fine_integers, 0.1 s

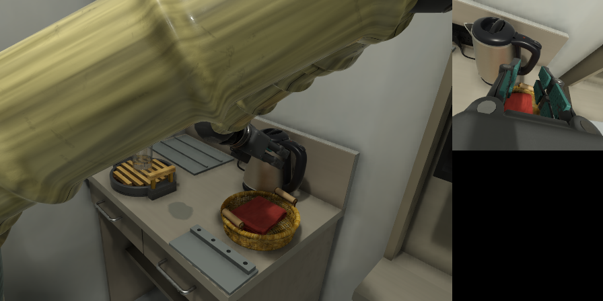R 774 -79 185, 84 2 -55, 3 -100 1, 38. Base. Camera 202 -564 528, 59 69 -42, 77 -63 5
77434,-7937,18519,-27541,-444,-14917,3820,0,0,0

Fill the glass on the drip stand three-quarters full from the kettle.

80803,-9349,17092,-27212,-291,-15525,3820,-15,1,-3
